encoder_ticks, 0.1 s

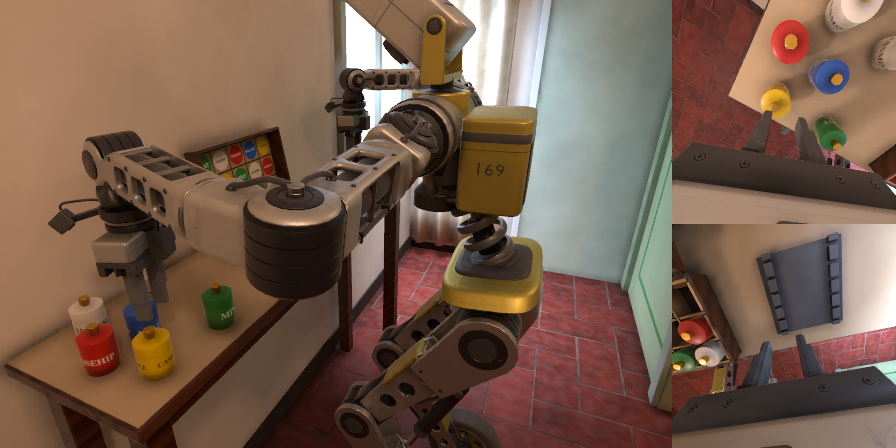R joints 121 74 -112 124 -79 92 -131, 345 -302 143, 0 0 -100, -1 -100 0, 34. L joints 124 95 -117 110 -90 97 -146, 329 463 109, 0 -1 -100, 32 -95 1, 34. Torso joints 319. Base. Camera -134 808 436, 41 -83 -39, -90 -43 -3
3423,2892,774,3457,1150,3096,558,34,3458,3129,717,3294,1026,3155,383,34,319,0,0,2048

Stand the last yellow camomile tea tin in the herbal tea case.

3423,2892,773,3457,1150,3096,558,34,3441,3139,714,3276,1007,3138,362,34,319,0,0,2048
